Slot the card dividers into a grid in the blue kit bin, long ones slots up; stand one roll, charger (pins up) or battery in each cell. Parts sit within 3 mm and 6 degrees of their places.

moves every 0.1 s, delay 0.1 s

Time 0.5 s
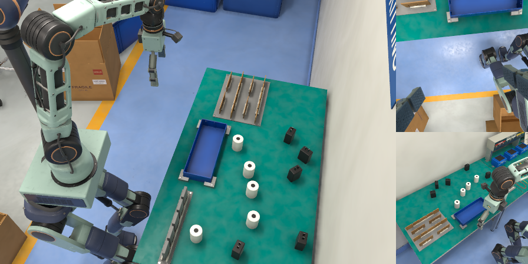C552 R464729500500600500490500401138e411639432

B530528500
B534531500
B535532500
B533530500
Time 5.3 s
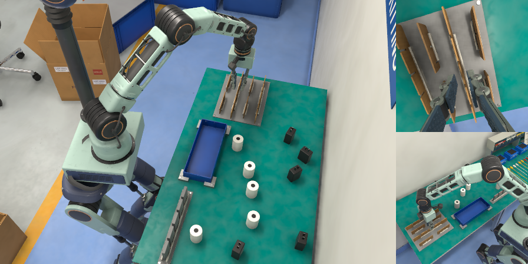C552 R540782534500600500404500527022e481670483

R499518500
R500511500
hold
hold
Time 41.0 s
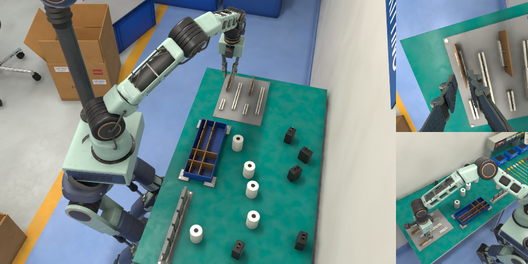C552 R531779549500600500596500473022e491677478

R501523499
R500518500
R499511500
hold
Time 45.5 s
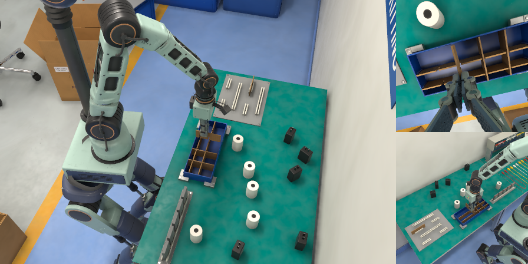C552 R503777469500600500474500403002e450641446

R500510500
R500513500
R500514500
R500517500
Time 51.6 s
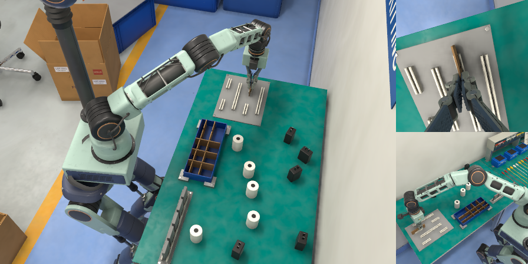C552 R555788543500600500596500474002e500693479

R500488500
R499477499500501500500
R494474491500504500500
R487479483500509500500e494473481
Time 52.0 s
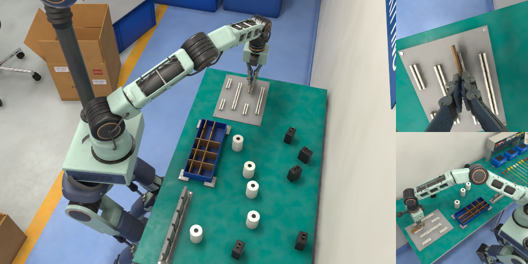C552 R554782542501600500596500472002e499690478

R483487478500514501500
R481493477500517501500
R481497476500519501500
R480498475499519501500
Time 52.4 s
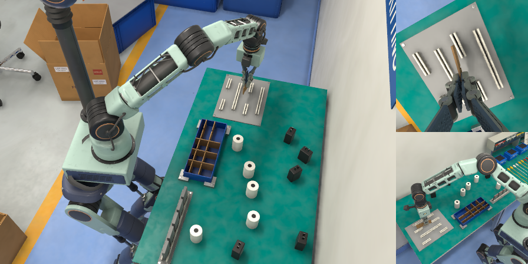C552 R547777533501600501588500452002e495678470

R480499475499519501500
R481500475500519501500
R481500475500519501500
R481500475500519501500
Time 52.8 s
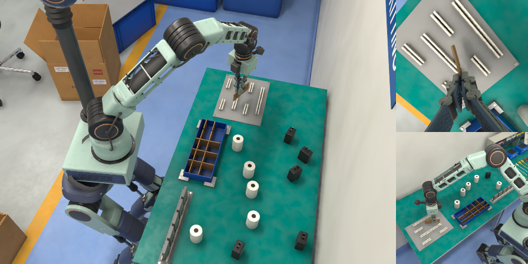C552 R539777522501600500570500429002e489667463

R481500476499519501500
R481500475499520501500
R481500476500519500500
R480499476500519500500
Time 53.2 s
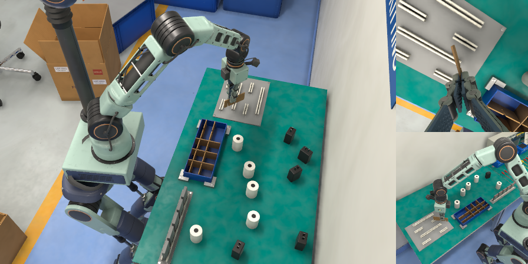C552 R530777511500600500547500411002e481659459

R481499475499519501500
R481500475499519501500
R481500475500520501500
R481500476500519500500
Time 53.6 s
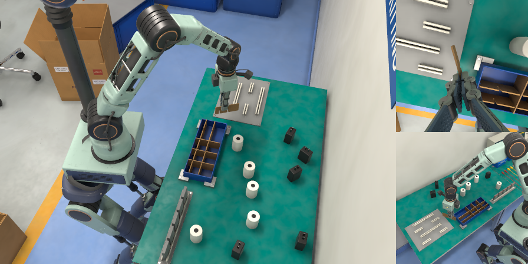C552 R522777500500600500519500402002e473652455

R481500475500519500500
R481500475500519501500
R481499475499519501500
R482500476499518501500
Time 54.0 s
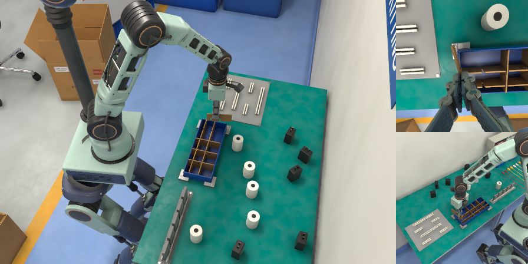C552 R514777489500600501490501400002e464647452

R484500480500513500500
R487500483500507500500
R492500490
hold
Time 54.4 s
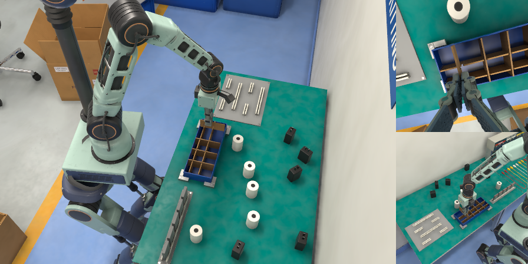C552 R507777481501600501473501404002e456643450

hold
hold
R500505500
R500510500
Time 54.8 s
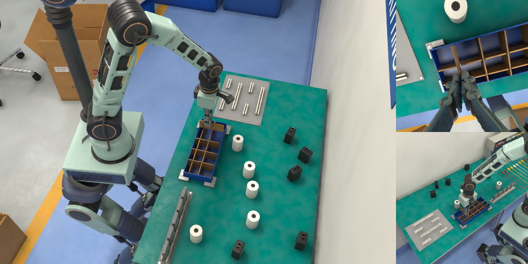C552 R507777481500600500474500404002e456643449

R500513501
R500514501
R500516500
R500518499
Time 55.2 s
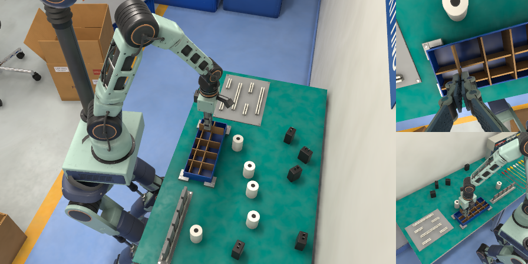C552 R507783481500600500474500403002e460645450

R500515500
R500511500
hold
hold
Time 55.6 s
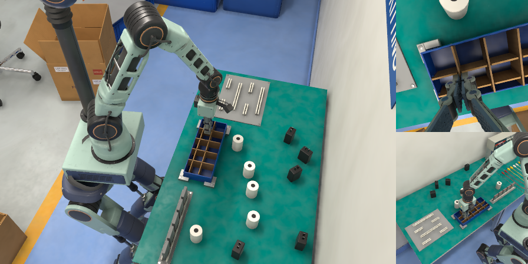C552 R507789481500600500474500403002e465647452

R500501500
hold
R500501500500500500540
R500501500500500500540
R500501500500500500540
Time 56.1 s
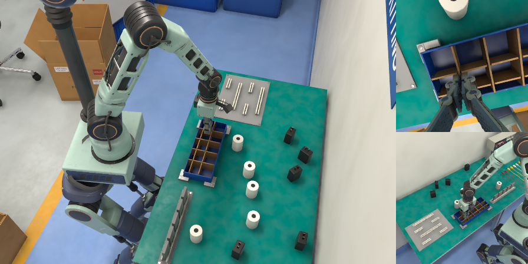C552 R507789481501600500474500403004e465647452

R500500500500500500540
R500500500500500500529
hold
hold
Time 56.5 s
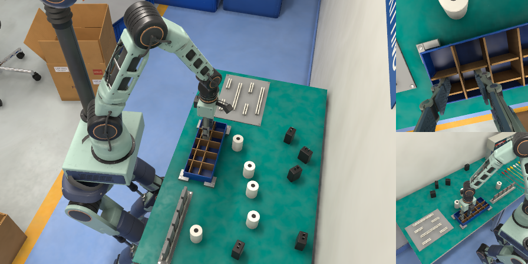C552 R507789481501600500474500403056e465647452

hold
R500497500
R500482500
R502467499500501500500
R511466494500504500500
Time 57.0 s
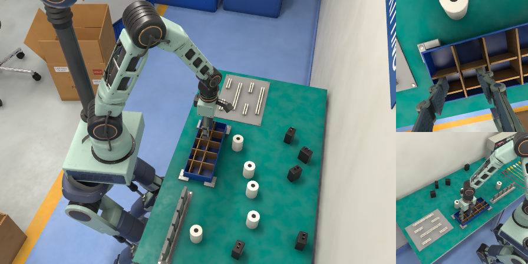C552 R507786481501600500474500403056e462646451

R521474490500508501500
R528484487500513501500
R530491486500517500500
R531497485500519500500
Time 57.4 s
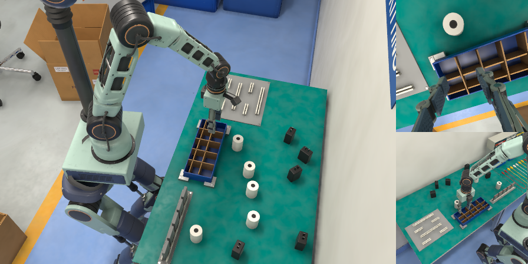C552 R515774477500600500463500407056e458644449

R530500485500519500500
R530501485500519500500e519509495
R529500486500518500500
R525500487500512500500
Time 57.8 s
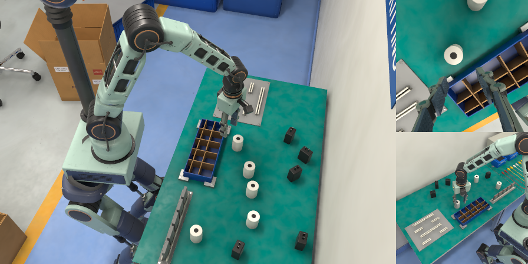C552 R528773471500600500438500421056e465647447

R518500491500506499500
R510500495
hold
hold
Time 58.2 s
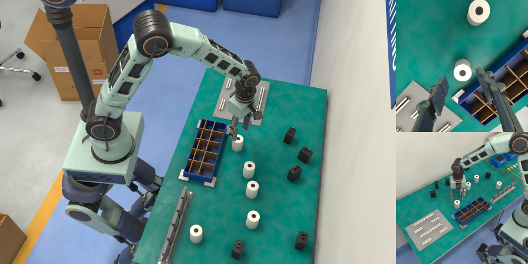C552 R536773467500600501429500430056e470649446

R500500500
R500501500
R500505501
R499511501
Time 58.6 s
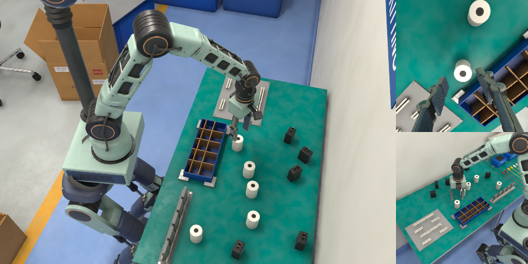C552 R536773467500600500429501430056e470649446

R498518501
R498522501
R499520501
R500514501
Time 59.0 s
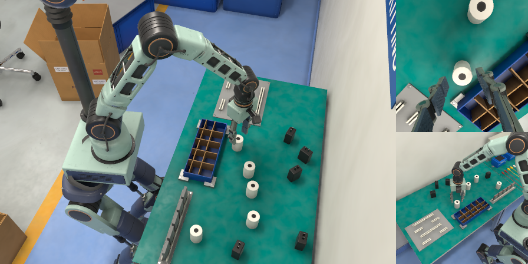C552 R535780467500600500429500429056e473652447

R499507500
hold
hold
hold
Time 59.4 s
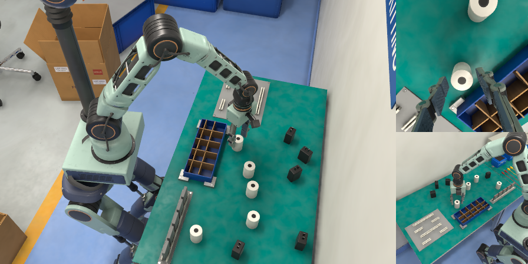C552 R535784467500600500429500429056e475653447

R500500500500500500460
R500500500500500500460
R500500500500500500460
R500500500500500500460
R500500500500500501461
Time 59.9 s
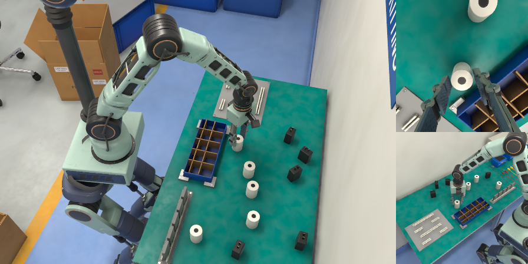C552 R535784467500600500429501429040e475653447

hold
R500498500
R500488500
R500477501
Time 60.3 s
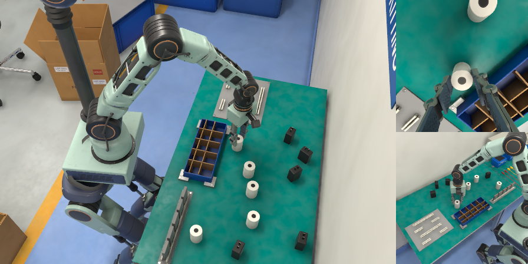C552 R535784467500600500429500429039e476653447

R497472503500503500500
R494474506500507500500
R493482508499512500500
R493492508499516500500
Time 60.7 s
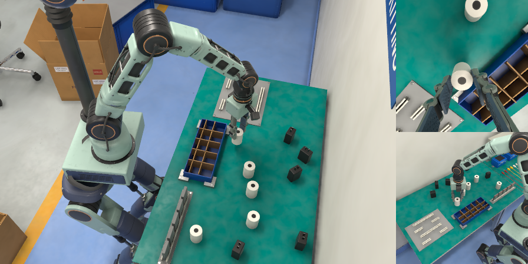C552 R534773469500600501426501433039e469649447

R492498508500518500500
R491499508500518500500
R491499509500518500500
R492500509500518500500
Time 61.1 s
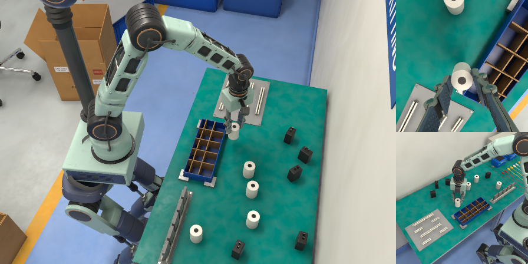C552 R530771472500600500411500454039e465647450

R492500508501518501500
R491500509501518501500
R491500509500518500500
R492500509499518500500
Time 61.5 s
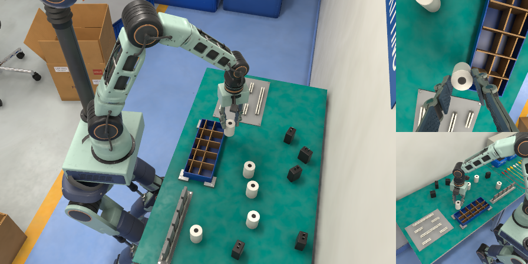C552 R527771476500600500403500477039e463646452

R492500509500518500500
R492500508500518500500
R491500508500518500500
R491500509500517500500
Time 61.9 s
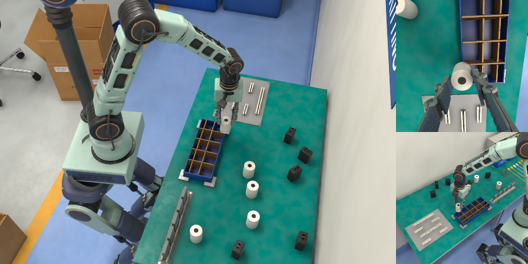C552 R523771480500600500400500508039e460645455

R490500510500511500500
R490499510500506500500
R494499506
R498500502
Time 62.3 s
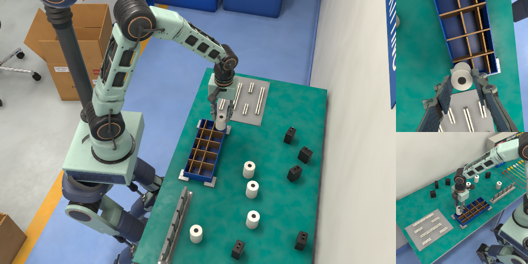C552 R519771484500600500403500526039e458645457

hold
R500500500
R500501500
R501507500
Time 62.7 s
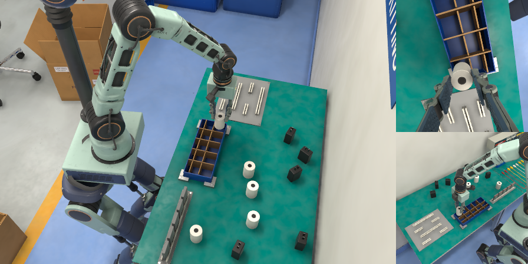C552 R518771484500600500403500526039e457645457

R500514500
R500520500
R500523500
R500520500
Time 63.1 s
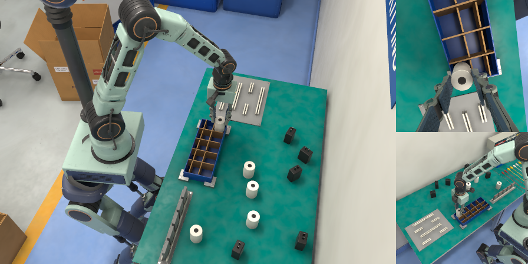C552 R518777485500600500403500526039e461646458

R499514500
R500507500
R500502500
hold
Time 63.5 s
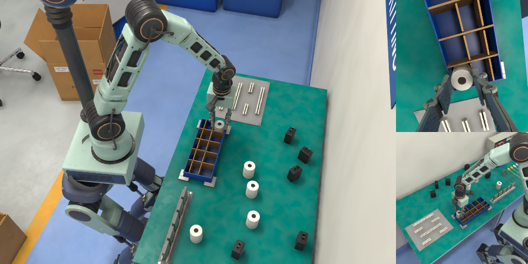C552 R518783485500600500403500526039e465648460

hold
R500501500500501500518
hold
hold
hold
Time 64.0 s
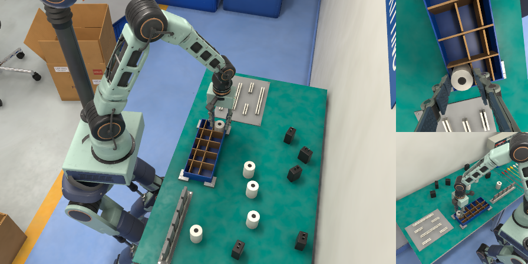C552 R518783485500600500404500527051e465648460

hold
hold
R500491500
R501476500
R505471491
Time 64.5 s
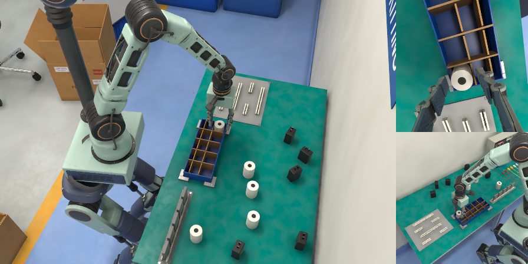C552 R518782485500600500404500527057e464648460

R513479476
R519490464
R522497459
R523500457e513504484
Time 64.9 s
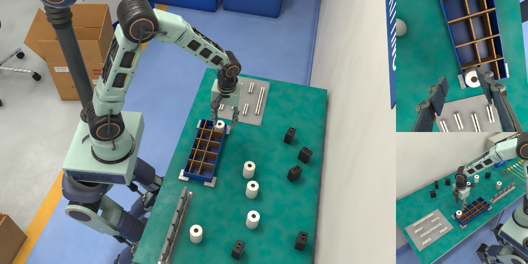C552 R523773476501600500404500527057e460645455

R523501456
R523500456
R523501457
R523501458
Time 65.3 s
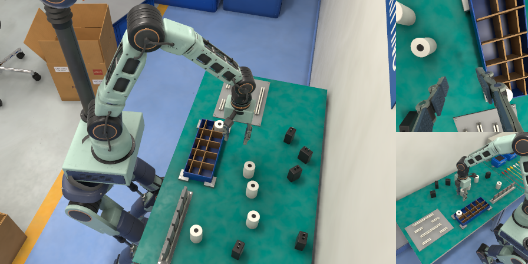C552 R533773457500600500404500527057e466647448

R522501458
R519500464
R513501476
R507501487
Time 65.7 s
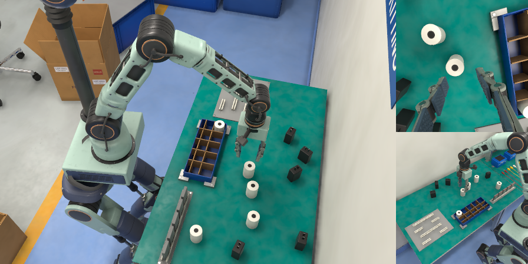C552 R543773440500600500404500527057e472651443

hold
hold
R500500500
hold
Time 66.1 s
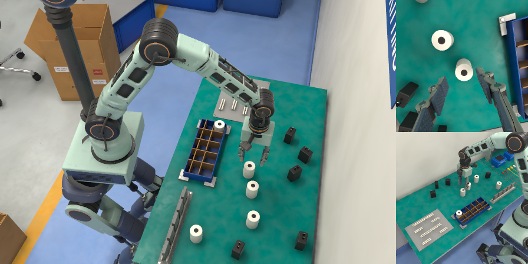C552 R544773437500600500404500527057e474652441

R500503500
R498508502
R497515503
R498520502
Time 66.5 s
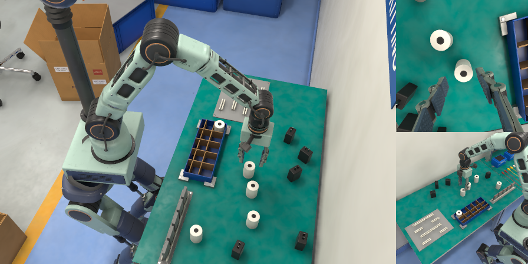C552 R544775437500600500404500527057e474652442

R499521501
R500517500
R499511500
hold
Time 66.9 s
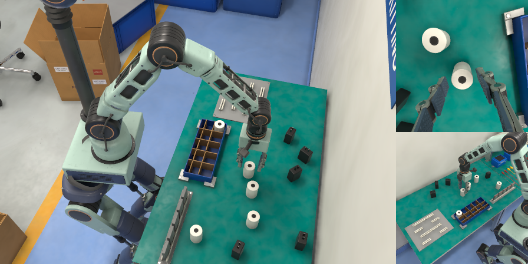C552 R544784437500600500404500527057e478655442

hold
hold
R500500500500499500460
R500500500500499500460
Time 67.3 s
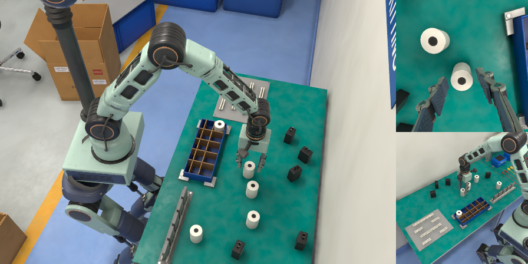C552 R543784437500600500404500527057e479655442

R500500500500500500460
R500500500500500500460
R500500500500500500490
R500500500500500500490
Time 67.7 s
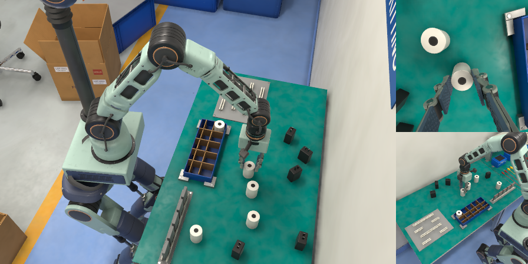C552 R543784437500600500403500526039e479655442

R500494500500500500490
R501482500
R496473506
R488471516
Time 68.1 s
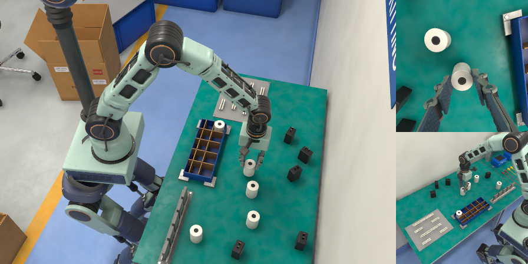C552 R543779437500600500403500526039e477654442

R478478527
R472487535
R468495539
R467498541
